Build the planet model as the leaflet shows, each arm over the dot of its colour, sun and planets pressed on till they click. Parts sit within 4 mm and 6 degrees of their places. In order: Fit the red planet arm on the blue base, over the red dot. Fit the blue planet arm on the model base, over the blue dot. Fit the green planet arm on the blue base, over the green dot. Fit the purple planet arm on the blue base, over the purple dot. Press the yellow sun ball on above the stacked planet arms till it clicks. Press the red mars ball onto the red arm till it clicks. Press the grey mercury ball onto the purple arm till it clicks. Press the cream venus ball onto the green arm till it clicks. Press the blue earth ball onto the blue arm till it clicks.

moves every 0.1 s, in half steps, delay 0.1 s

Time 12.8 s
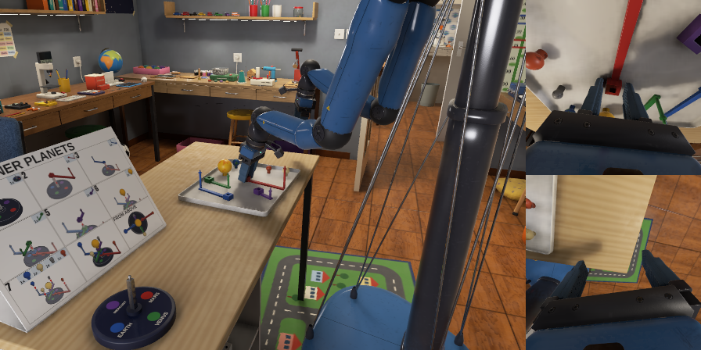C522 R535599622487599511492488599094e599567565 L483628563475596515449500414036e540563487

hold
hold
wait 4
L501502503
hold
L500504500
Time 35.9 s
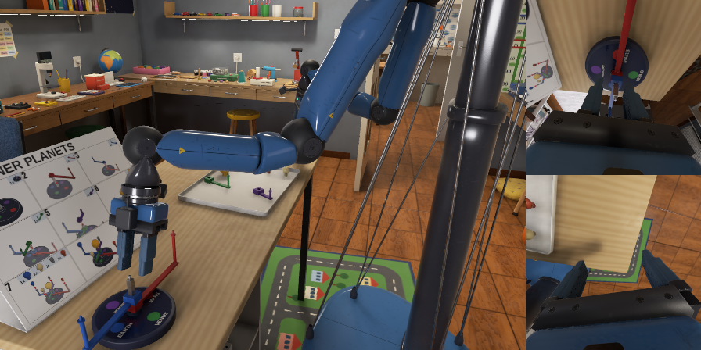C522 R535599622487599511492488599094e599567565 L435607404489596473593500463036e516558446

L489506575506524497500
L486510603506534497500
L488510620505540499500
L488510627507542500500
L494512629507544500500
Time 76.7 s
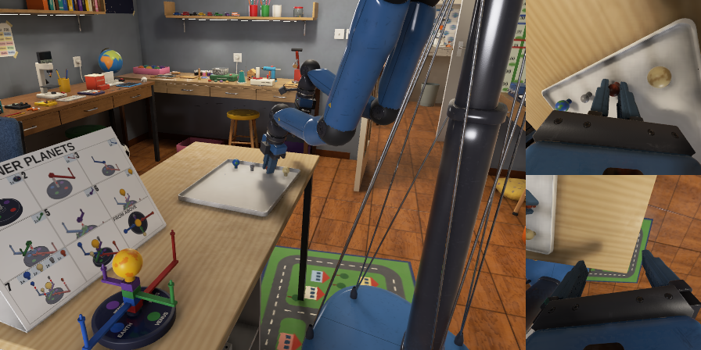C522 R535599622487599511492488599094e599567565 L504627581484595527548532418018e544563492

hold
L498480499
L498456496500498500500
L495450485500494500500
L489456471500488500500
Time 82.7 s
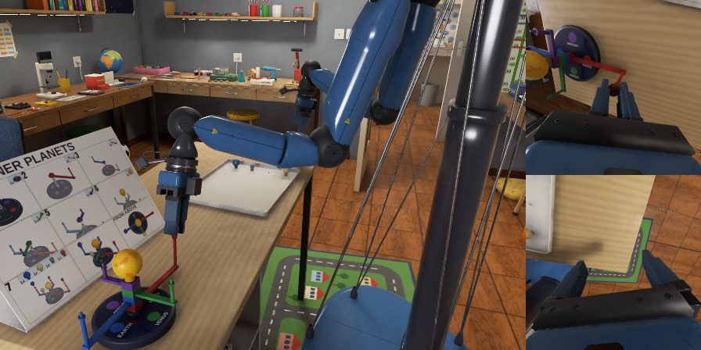C522 R535599623487599510492488599094e599567566 L448605433489594467531535588018e532565459

L498508487
L498504492
L500498493
L497488489504498498500
L496482486512498495500
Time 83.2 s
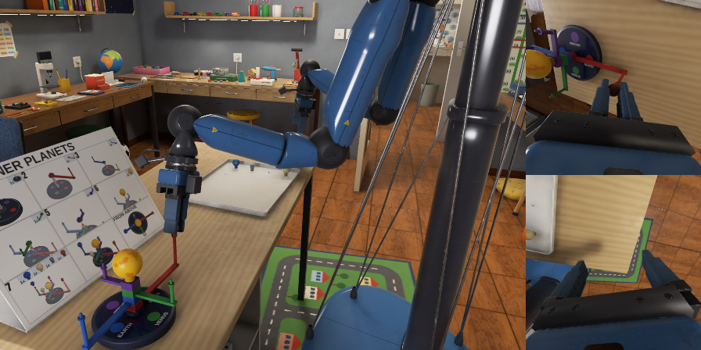C522 R534599622487599511492488599094e598568565 L448604432489594467531535588018e533566459

L497488489509500496500
hold
hold
L499506502497498501500
L500510504495498501512
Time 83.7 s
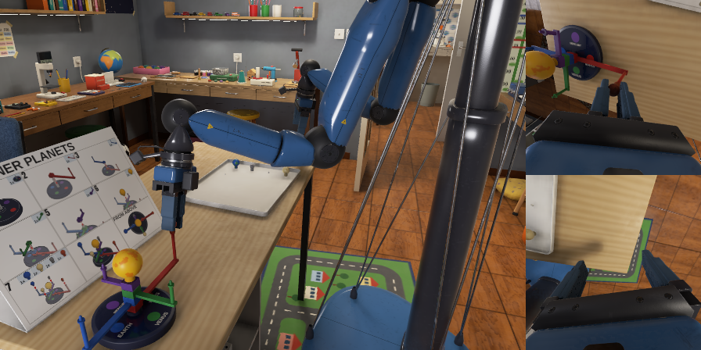C522 R535599622487599511492488599094e599567565 L448601431491595472531530590018e530565457

L501510503495500501500
hold
hold
hold
hold
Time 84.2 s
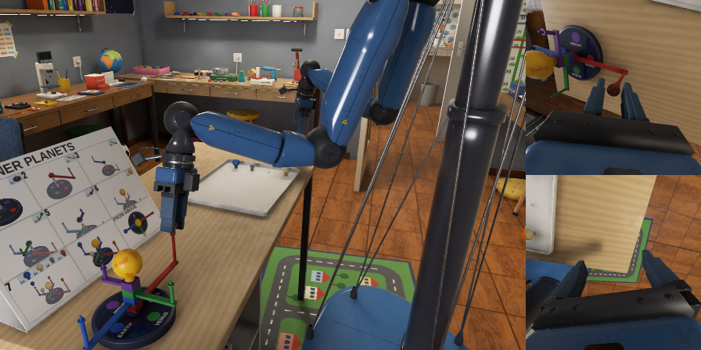C522 R535599622487599511492488599094e599567565 L448602431490595469531533589030e531565458

hold
hold
L504482509500502500500
L507466520501504498500
L508474526500508496500
L510488531500516496500
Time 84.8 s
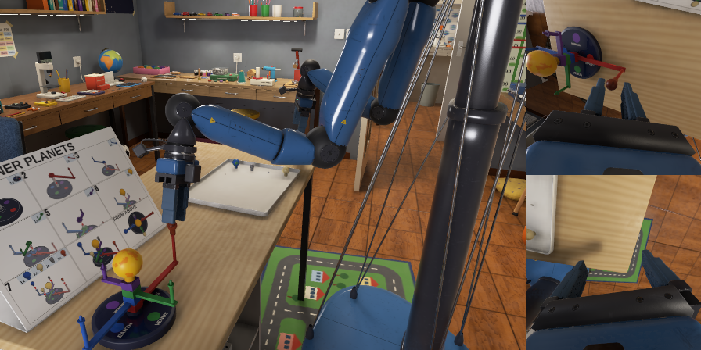C522 R535599622487599511492488599094e599567565 L448598434490595469533532589030e531565459

L516502556501532491500
L523512580501548487500
L527516597500558484500
L530516603501562482500
L531516606503564483500
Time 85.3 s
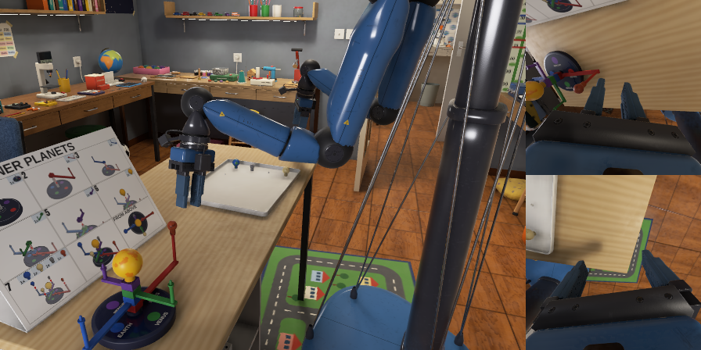C522 R535599622487599511492488599094e599567565 L454599454490596473569526567030e536566463

L531518606502566485500
L529516605501566487500
L531516606503566488500
L531518606503564488500
L530518608503566488500
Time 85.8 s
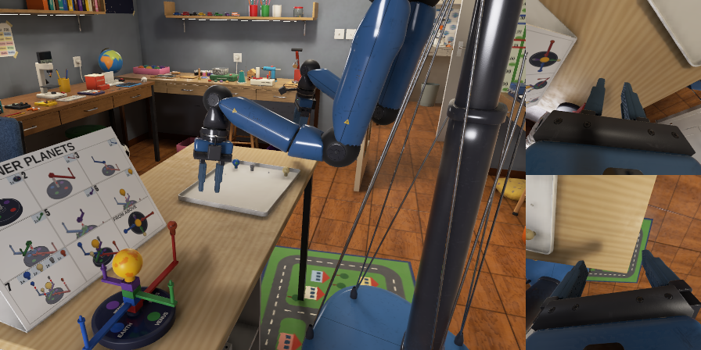C522 R535599622487599511492488599094e599567565 L462603484488598481598514512030e541567467

L530516608502566489500
L530516608501566491500
L528516607502566492500
L528516607501566494500
L530516608501568494500
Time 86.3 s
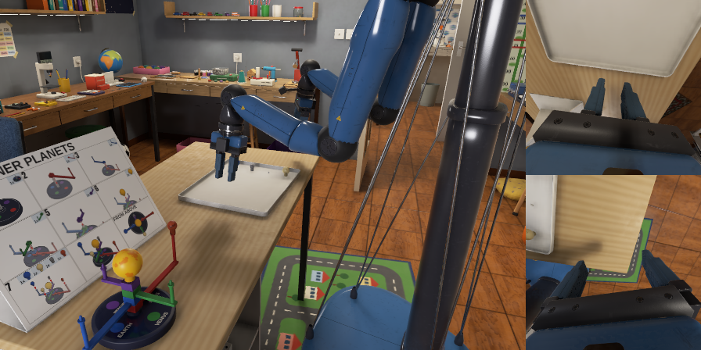C522 R535599622487599511492488599094e599567565 L471607514488599489587505450030e541567473

L530516608503568495500
L530516608502566497500
L528516607501566498500
L527516608500568500500
L529514609500568500500
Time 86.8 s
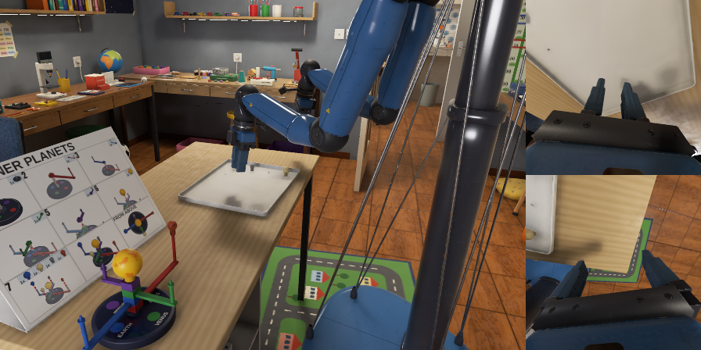C522 R535599622487599511492488599094e599567565 L479611544486599497539502408030e538564483

L530514608500566500500
L530516608502566501500
L529516605501566503500
L527514601500562504500
L522510589500554504500
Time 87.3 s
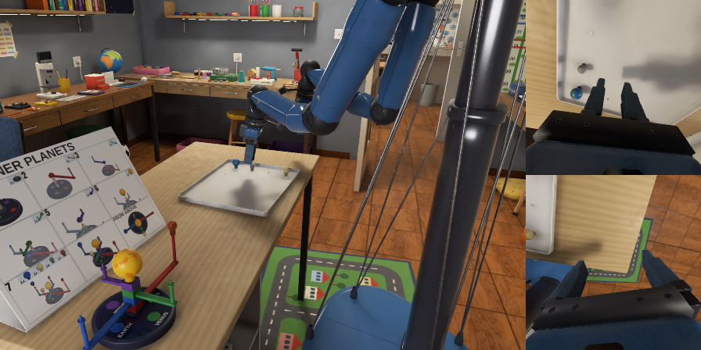C522 R535599622487599511492488599094e599567565 L487615573486599504476501403030e535558499

L518508573501544503500
L509506540502526501500
L502502513
hold
L498502499502500501500
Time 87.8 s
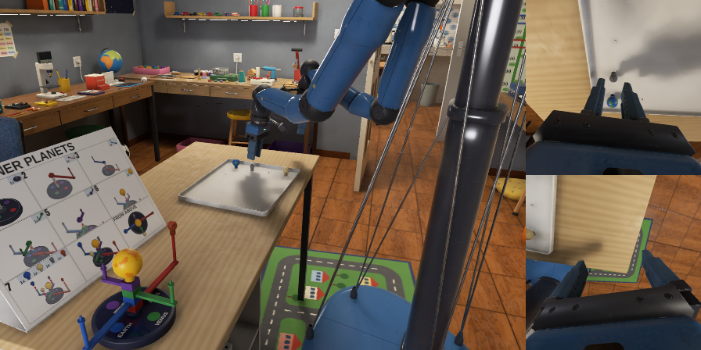C522 R535599622487599511492488599094e599567565 L490616586486599508450500413030e534551510

hold
L500506500
L496526502
L494546503
L494550503
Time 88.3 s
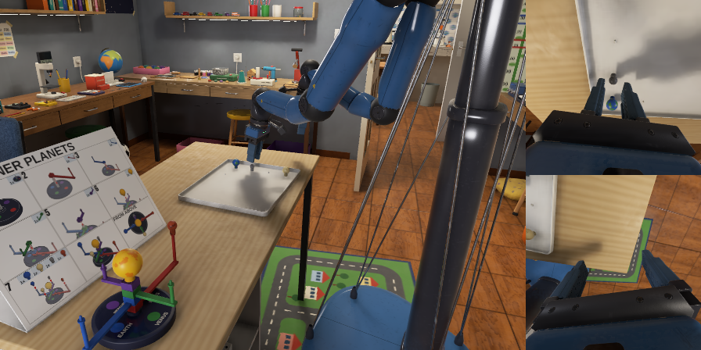C522 R535599622487599511492488599094e599567565 L490620586485599509450500413030e533551510

L494542503
L496524502
hold
hold
L500500500500500500478
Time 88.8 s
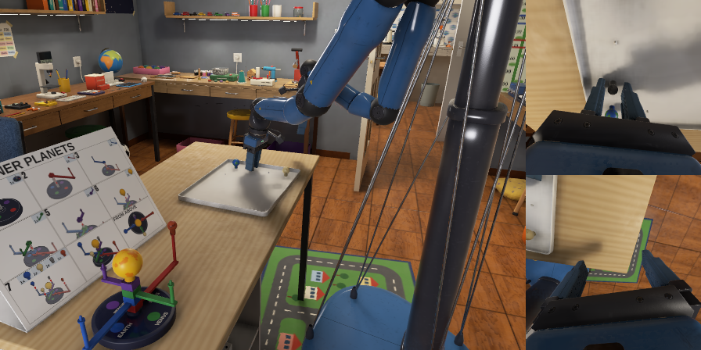C522 R535599622487599511492488599094e599567565 L489627587485598509450500413030e532548513

L500502500
hold
hold
hold
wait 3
L500478500
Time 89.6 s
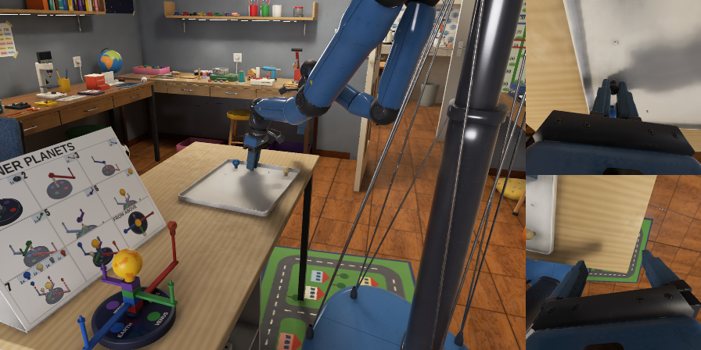C522 R535599622487599511492488599094e599567565 L489627587485599509450500413015e532548513

L499454495
L494450478500498500500
L487456462500496500500
L483472453500496500500
L479488444499496502500
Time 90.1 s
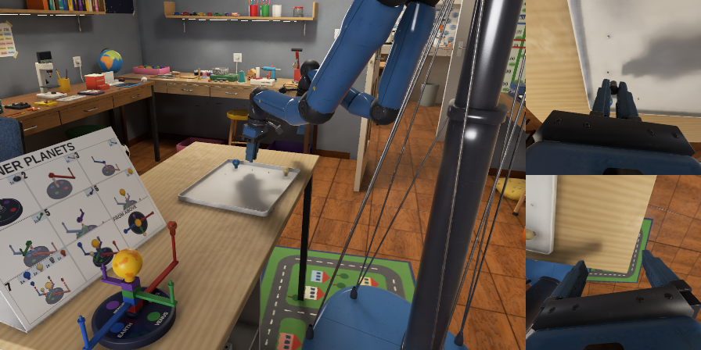C522 R535599622487599511492488599094e599567565 L487616583485598509451501413015e533553507

L472494421499492502500
L462492399500490500500
L456490384498490499500
L456488377498490499500
L456488377500490500500
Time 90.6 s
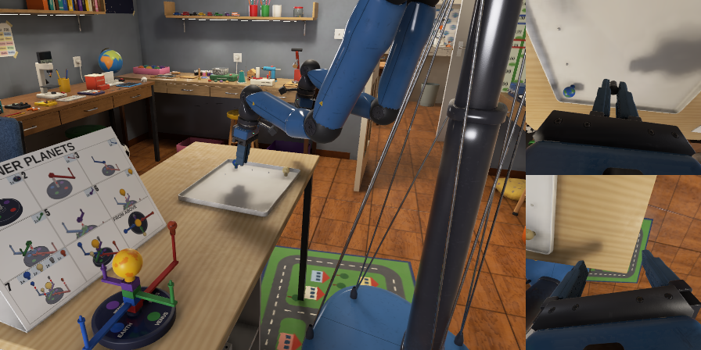C522 R535599622487599511492488599094e599567565 L479612559484598508458501409015e536561490

L456488377499490502500
L458490378497490501500
L456490377498490499500
L456488377498490499500
L455488379497490501500
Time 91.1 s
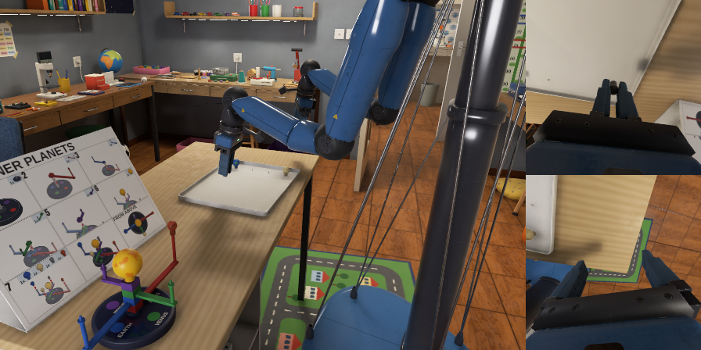C522 R535599622487599511492488599094e599567565 L467608525484598507466501406015e540566474

L455490379499490502500
L455490379499490502500
L456488377497490501500
L454488376498490499500
L454488376498490499500
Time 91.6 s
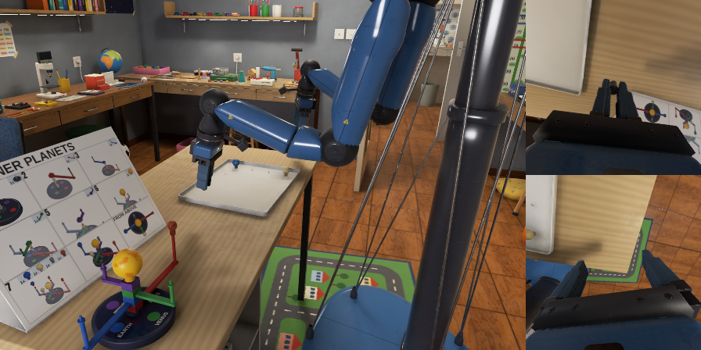C522 R535599622487599511492488599094e599567565 L455604491483598505475501403015e540567466

L454488376497488501500
L454488376499488502500
L454488376500490500500
L456488377498490499500
L456488377497490501500
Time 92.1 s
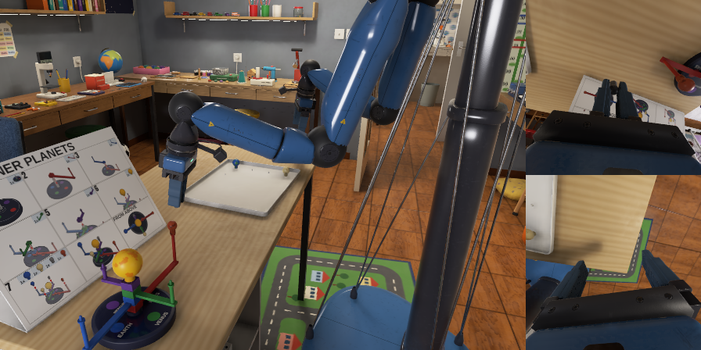C522 R535599622487599511492488599094e599567565 L443600457483598504485501401015e530565459

L455488379499490502500
L456488384499490502500
L463490397497492501500
L470492413498494499500
L473492427500494500500
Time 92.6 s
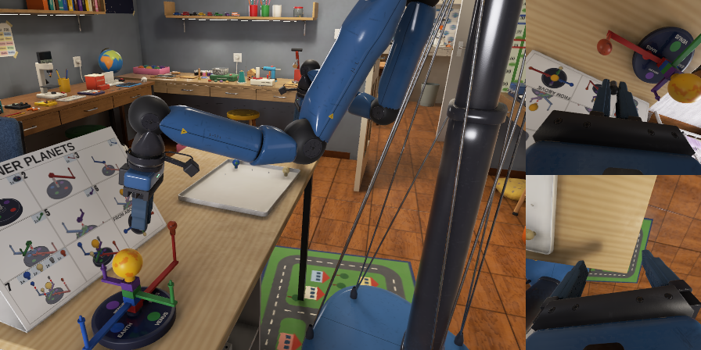C522 R535599622487599511492488599094e599567565 L432597425482598502494500400015e516558448

L476494435499494502500
L475496432499494502500
L476498430500494500500
L481504445500494500500
L490510466
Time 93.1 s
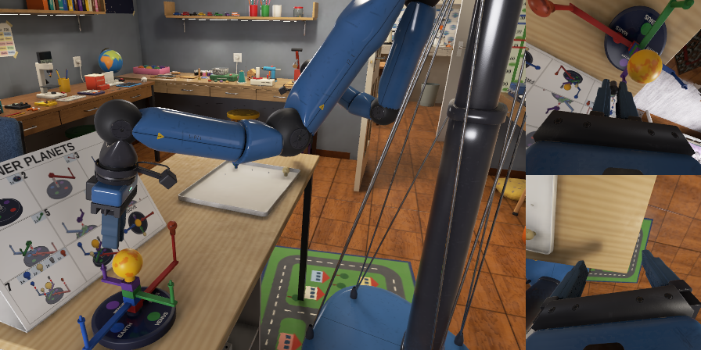C522 R535599622487599511492488599094e599567565 L425595405482598501499501400015e507550438

L495508485
hold
hold
hold
L495516501494500499500
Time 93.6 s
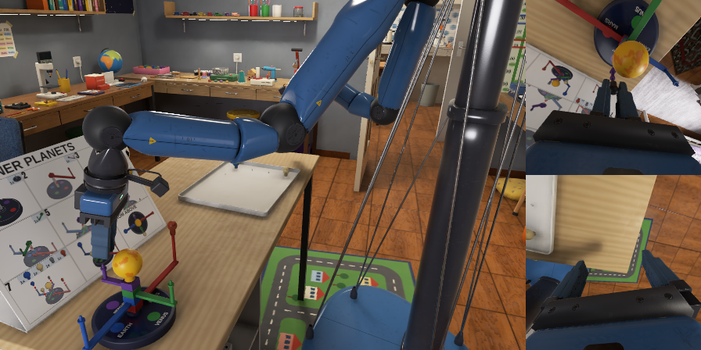C522 R535599622487599511492488599094e599567565 L423596401482598500501501400015e505548435

L486528504492500498500
L491524504495500497500
L497514501
L499512502498500496500
L499510502499500495500
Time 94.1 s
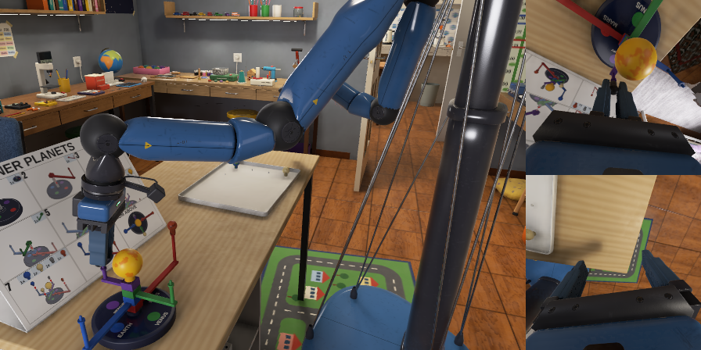C522 R534599622487599511492488599094e599567565 L421601401484599496501496400015e503547437

L500510500498500496500
L498508499499500497500
L500506500
hold
hold
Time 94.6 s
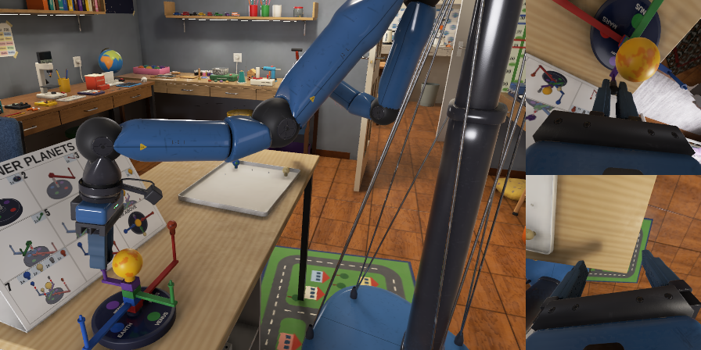C522 R535599622487599511492488599094e599567565 L421602401488599495500495400015e501546436

L502512501498500496500
L503520499498500492500
L504524500498500492500
L504528500499500495500
L507530500500500493500
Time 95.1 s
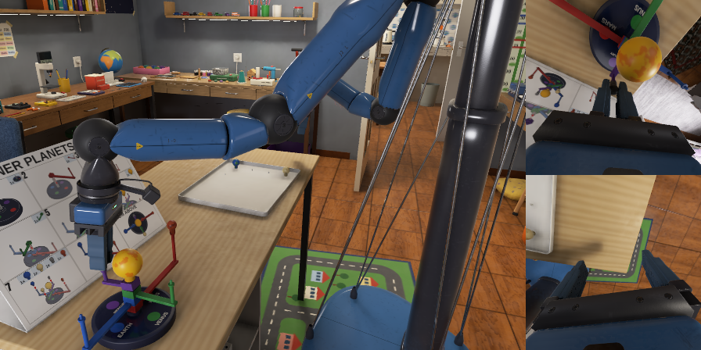C522 R535599622487599511492488599094e599567565 L421604402491599493500493400015e500544437

L507532500
hold
L507530500
L505524499
L504516500501500498500
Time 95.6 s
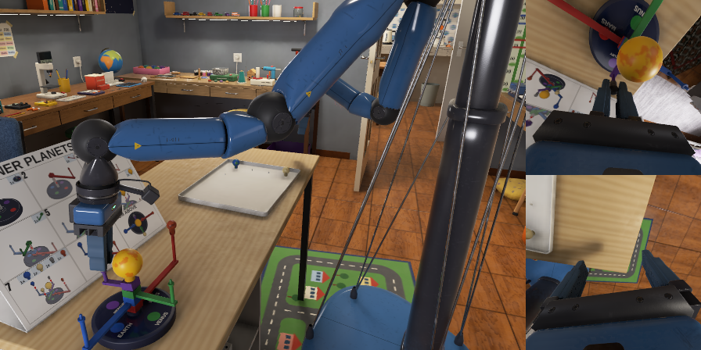C522 R535599622487599511492488599094e599567565 L421604402492599493500493400015e499543436

L503510499502500501500
L503504499504500505500
L504496498507500516500
L506488497508500526500
L506490497505500519500
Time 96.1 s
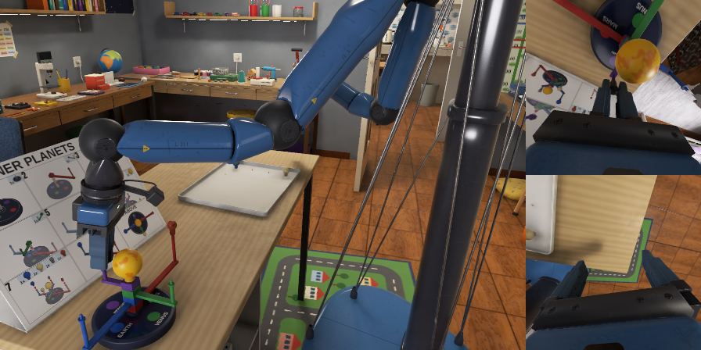C522 R534599622487599511492488599094e599568565 L421602401483599497501497400015e503547437

hold
hold
hold
L498504499498500492500
L497508501496500486514
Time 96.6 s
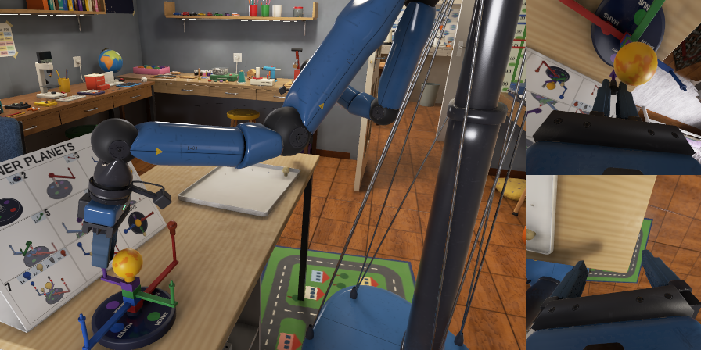C522 R534599622487599511492488599094e599567565 L422601401478598498501498400015e507550437

hold
hold
L500502500
hold
hold
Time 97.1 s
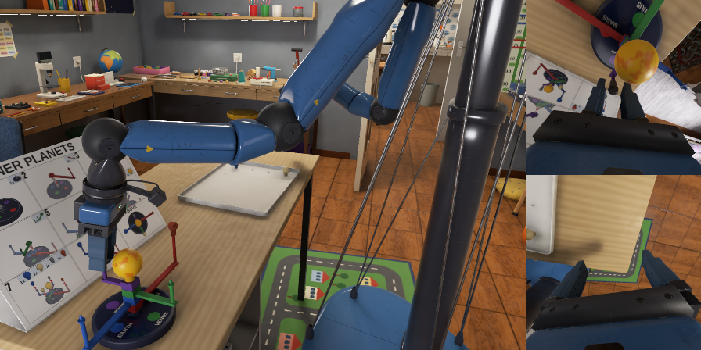C522 R535599622487599511492488599094e599567565 L421602401484599497501497400029e504547437

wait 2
L505484507
L510468515500502500500
L513476526500506500500
L513492540501508498500
L521506570503510499500
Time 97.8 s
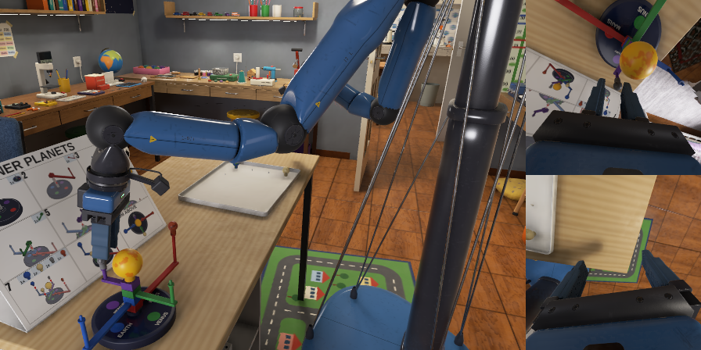C522 R535599622487599511492488599094e599567565 L423597405483599497498496400029e506549438

L531514602506516501500
L540518618506518501500
L542516622505520503503
L547516622505520503500
L549518622506520501500
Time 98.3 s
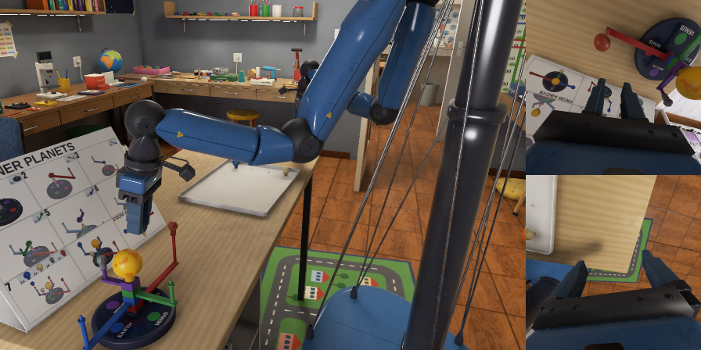C522 R535599622487599511492488599094e599567565 L432600432482598503483500401029e518559451

L551518623506520501500
L552518621505520503500
L553518619507520504500
L557516617507520504500
L561516617507520504500
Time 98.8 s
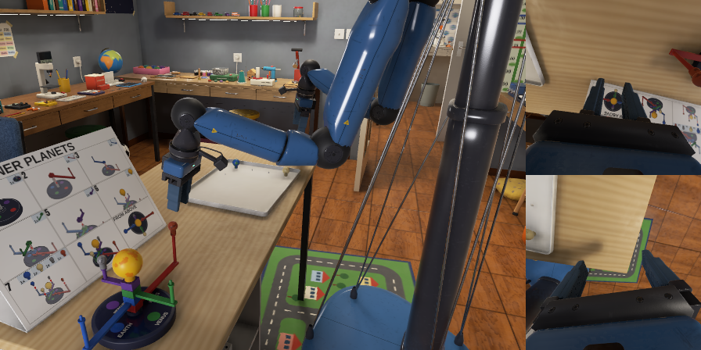C522 R535599622487599511492488599094e599567565 L446604466481597511465504406032e535566461

L561518617507520504503
L562518615507520504500
L566516613507520504500
L569516612506520506500
L570516610506520506500
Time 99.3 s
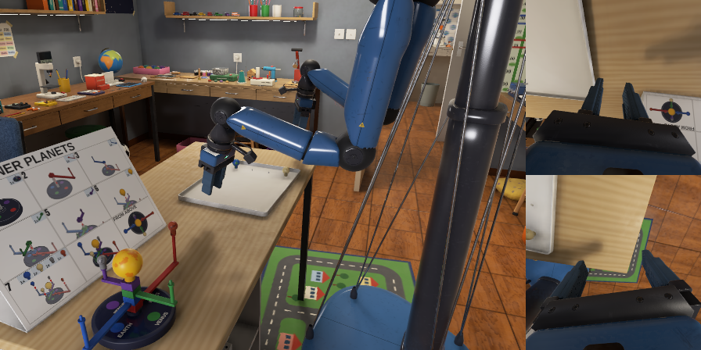C522 R535599622487599511492488599094e599567565 L464608498480596520448506415035e550569463

L572516611506520506500
L575518609506520506500
L576518607506520506500
L577518605506520506503
L580516605507520509500
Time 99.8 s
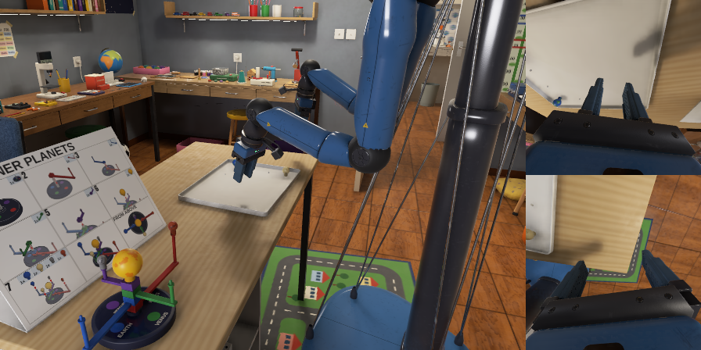C522 R535599622487599511492488599094e599567565 L484612528478594527432505427035e557569461

L583516604507520509500
L585516601505520507500
L584514598505518507500
L583514592506518506500
L574514583506516506500
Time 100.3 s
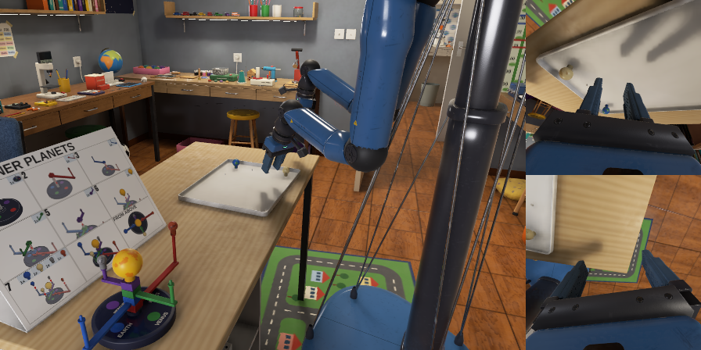C522 R535599622487599511492488599094e599567565 L507615556476591535420502441038e556569464

L559512565504512505500
L543508546502510504500
L523504525
hold
hold
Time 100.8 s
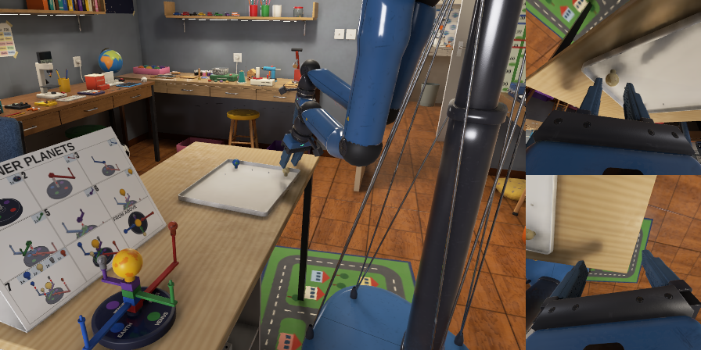C522 R535599622487599511492488599094e599567565 L521618572476589539414499449038e555568471

hold
L495522509503500499500
L492540518
L491542520502502501500
L491534516
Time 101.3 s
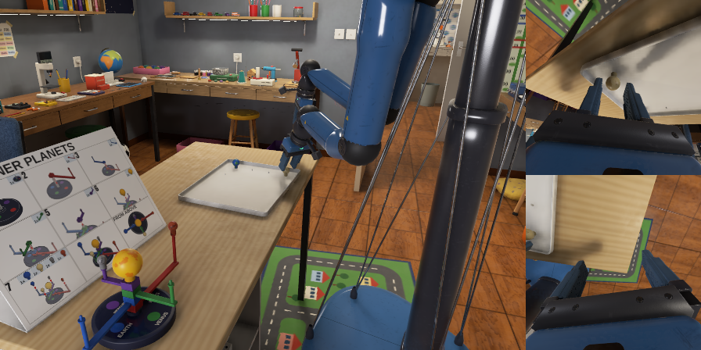C522 R535599622487599511492488599094e599567565 L520622574477588541414500449038e554568473

L495520509
hold
L501502498
L501502498500500500479
L500502500
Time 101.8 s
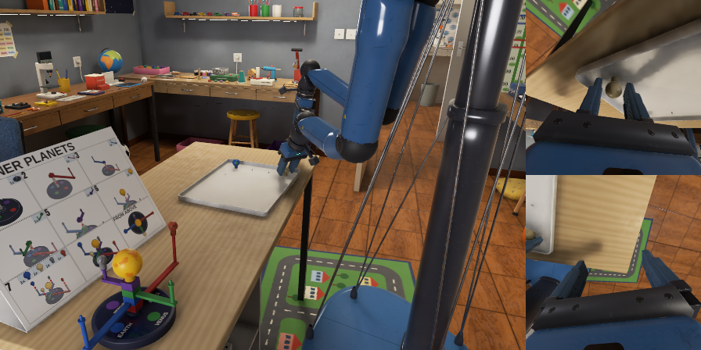C522 R535599622487599511492488599094e599567565 L519626576476588541413500450038e553568475

hold
hold
hold
hold
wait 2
L499478497500498500500
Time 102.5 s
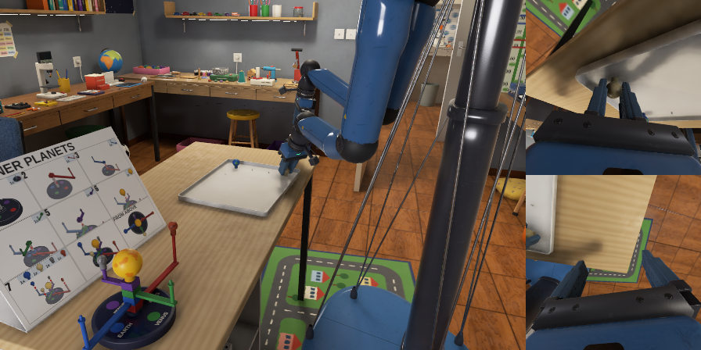C522 R535599622487599511492488599094e599567565 L519626576476588541413500450024e553568475

L499454495
L491450483500494500500
L481456468500488500500
L476472458500484500500
L474488450500480500500
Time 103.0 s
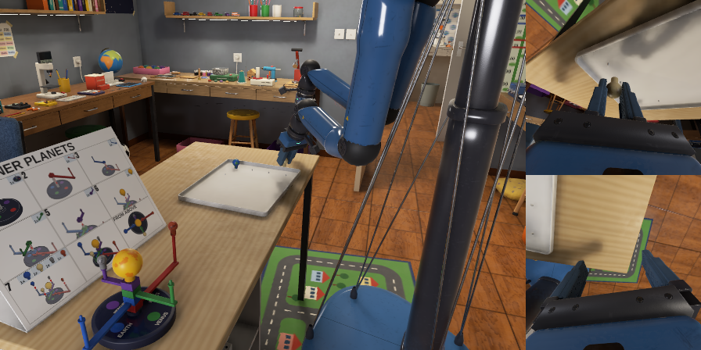C522 R535599622487599511492488599094e599567565 L516615571474588540417501444024e554568472

L462494427500472500500
L450490403500464500500
L445488389499460502500
L441488382499458502500
L442490381497456501500
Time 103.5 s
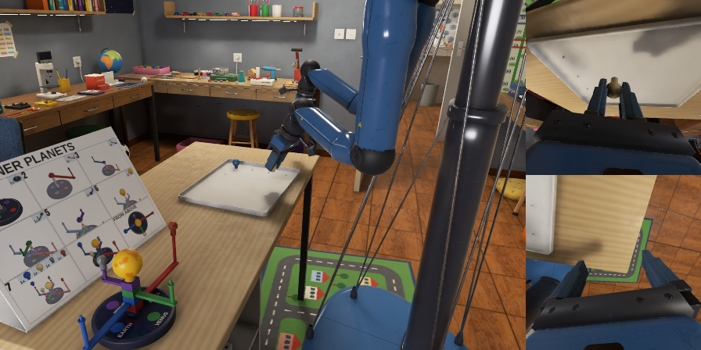C522 R535599622487599511492488599094e599567565 L504611546463588530438501421024e558569458

L445490380498456499500
L446488378499456502500
L448488379499456502500
L449488377499456502500
L451488378499456502500
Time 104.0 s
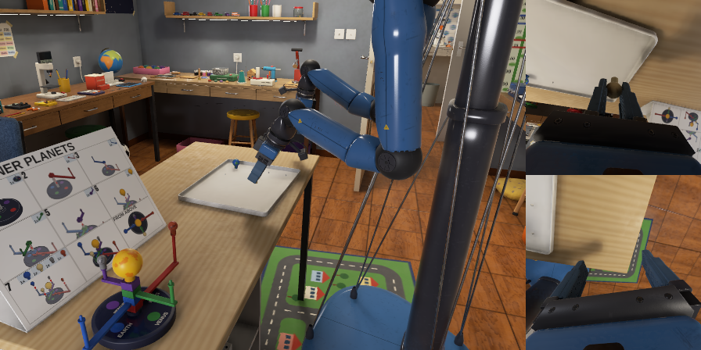C522 R535599622487599511492488599094e599567565 L489607512455588513475501403024e569567447

L452490377497456501500
L453490375497456501500
L454488376497456501500
L457488375497454501500
L460488375499454502500
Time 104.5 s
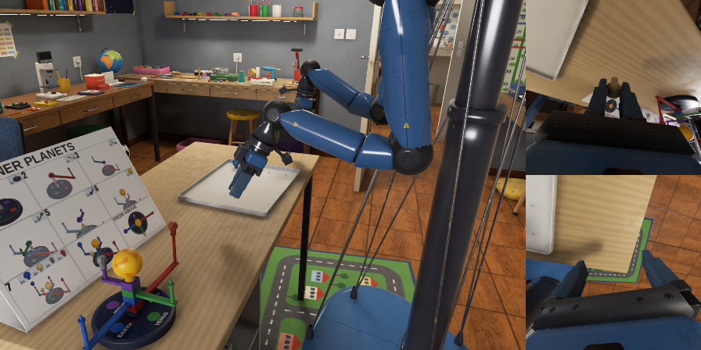C522 R535599622487599511492488599094e599567565 L476603478454588493517501401024e577566452

L461488373499456502500
L461488373498456499500
L464488372498456499500
L466488371497456501500
L468488372497456501500
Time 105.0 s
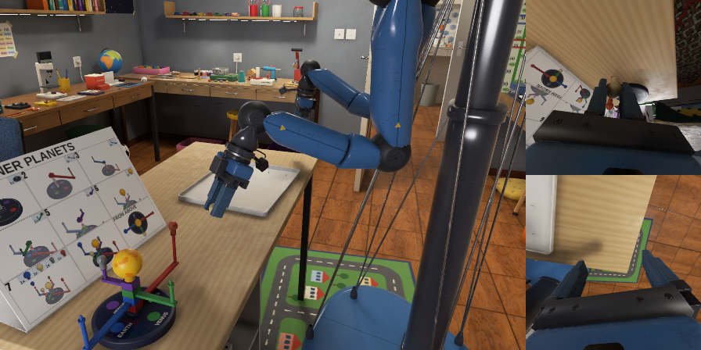C522 R535599622487599511492488599094e599567565 L467600442461588474556501417024e569568461

L469486375498458499500
L472488382498460499500
L477490396498464499500
L483490411498470499500
L484492424499474502500
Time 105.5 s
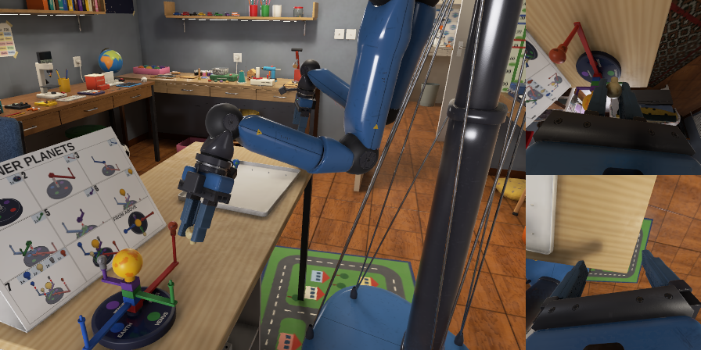C522 R535599622487599511492488599094e599567565 L460596411474588461582500443024e549569459

L485494431499476502500
L486496429498476499500
L489500428498476499500
L490506446500482500500
L494510466500490500500
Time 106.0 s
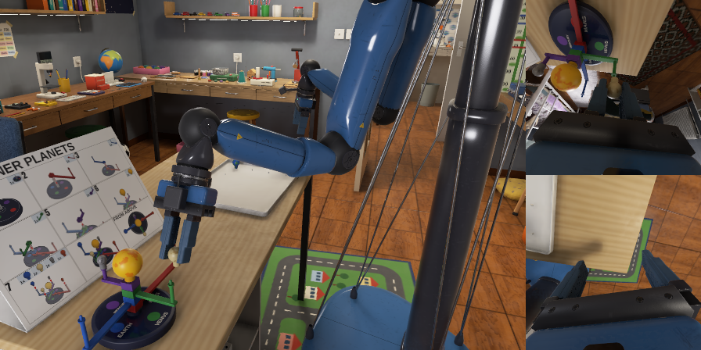C522 R535599622487599511492488599094e599567565 L456595391483588456593500464024e536566451

L497508485
L499502497499498502500
hold
L500502500
hold
